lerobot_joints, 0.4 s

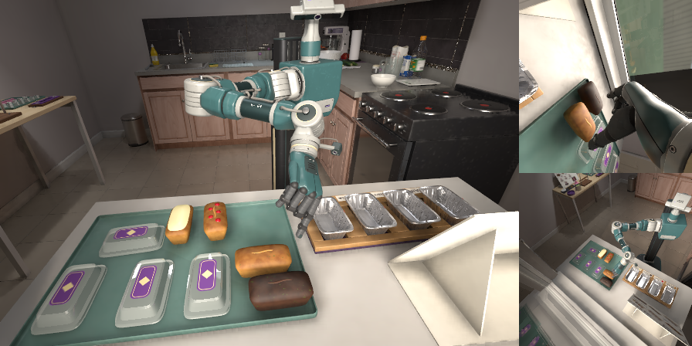R joints 110 72 -113 106 48 -78 40, 544 -441 144, -10 -51 -85, 98 -19 0, 67, tips 15 -9 124, 15 101 125, 6 44 74, -10 40 66, -22 39 60. Torso joints 595. Base. Camera 922 -718 516, -77 42 -49, 50 87 -4
{"j1.pos": 110.5, "j2.pos": 72.2, "j3.pos": -112.8, "j4.pos": 105.9, "j5.pos": 47.6, "j6.pos": -78.3, "j7.pos": 39.9, "grip.pos": 69, "thumb_x.pos": 15.3, "thumb_y.pos": -9.1, "thumb_z.pos": 124.0, "index_x.pos": 15.0, "index_y.pos": 101.2, "index_z.pos": 125.2, "middle_x.pos": 6.2, "middle_y.pos": 43.7, "middle_z.pos": 73.8, "ring_x.pos": -9.6, "ring_y.pos": 40.2, "ring_z.pos": 65.9, "little_x.pos": -21.5, "little_y.pos": 39.0, "little_z.pos": 59.8, "t1.pos": 594.6, "forward.pos": 0.0, "left.pos": 0.0, "turn_left.pos": 0.0}

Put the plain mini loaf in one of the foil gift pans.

{"j1.pos": 105.6, "j2.pos": 72.4, "j3.pos": -112.8, "j4.pos": 97.4, "j5.pos": 45.3, "j6.pos": -78.8, "j7.pos": 45.4, "grip.pos": 70, "thumb_x.pos": 15.3, "thumb_y.pos": -9.2, "thumb_z.pos": 124.2, "index_x.pos": 14.9, "index_y.pos": 103.1, "index_z.pos": 125.2, "middle_x.pos": 6.2, "middle_y.pos": 43.7, "middle_z.pos": 73.5, "ring_x.pos": -9.7, "ring_y.pos": 40.1, "ring_z.pos": 65.9, "little_x.pos": -21.3, "little_y.pos": 39.1, "little_z.pos": 59.8, "t1.pos": 594.7, "forward.pos": -0.1, "left.pos": -0.1, "turn_left.pos": 0.0}
